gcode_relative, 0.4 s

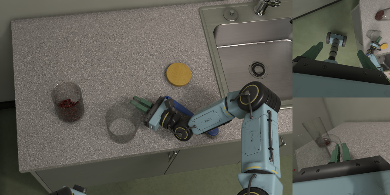R 433 -529 998, 96 -20 -18, -21 -98 -4, 10. L 420 -41 1467, 0 0 -100, 0 -100 0, 110. Camera 318 -11 2311, 6 -38 -92, -93 -35 9

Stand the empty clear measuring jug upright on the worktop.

T1 G91 G1 X-0.1 Y-0.1 Z-0.3 A0.0 B0.0 C0.0 S35.5
